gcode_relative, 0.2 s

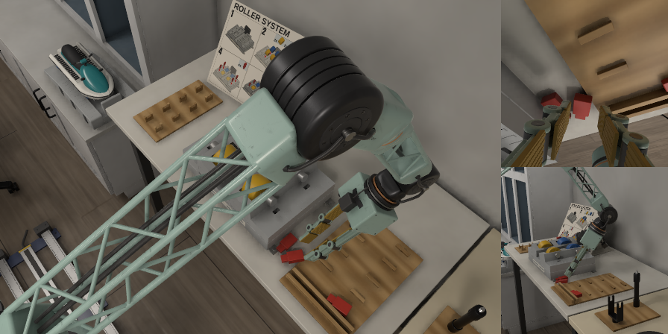R 675 -119 63, -51 24 -83, -54 -84 9, 42. Camera 230 -343 1092, 39 41 -82, 75 -66 2

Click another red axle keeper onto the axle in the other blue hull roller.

G91 G1 X-6.7 Y4.3 Z-12.8 A0.3 B-0.4 C0.0 S42.0
